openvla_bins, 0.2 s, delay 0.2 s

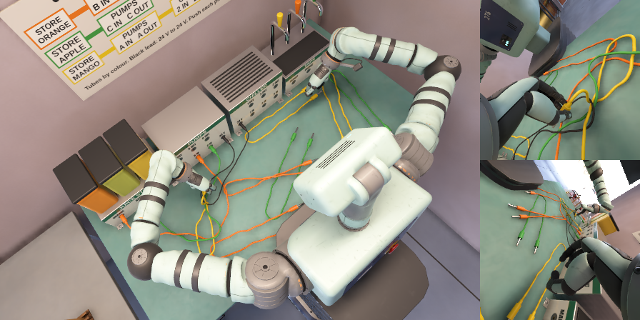R 259 -240 1115, 2 31 95, -77 61 -18, 13, tips 15 22 91, 14 57 92, 5 37 62. L -116 102 1086, 14 32 94, -93 -28 23, 9, tips 13 -27 105, 17 -49 105, 3 -49 106. Base. Camera 1104, -10 -39 -92

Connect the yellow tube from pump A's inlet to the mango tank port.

128 128 128 128 128 128 41 128 128 128 128 128 128 128 128 128 115 130 129 127 118 103 0 128 128 128 128 128 128 128 128 128 128 128 128
